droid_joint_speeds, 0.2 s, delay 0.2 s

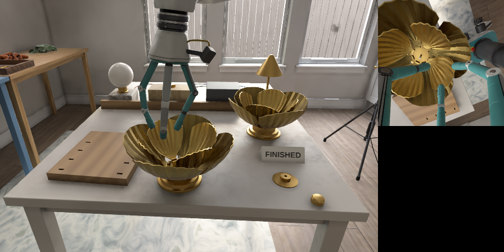R joints 65 78 -77 118 -93 80 99, 344 -292 175, -4 12 -99, -51 85 13, 50, tips 0 -31 200, 28 16 200, -27 16 200. Torso joints 462. Base. Camera -160 -340 418, 90 -1 -43, -2 -100 -1

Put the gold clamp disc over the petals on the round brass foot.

[-0.12, 0.31, 0.05, -0.43, 0.02, -0.12, -0.72, 0.71, 0.000, 0.000, 0.000, 0.000, 0.000, 0.000, 0.000, 0.000, 0.000, 0.000, 0.000, 0.000, 0.00]
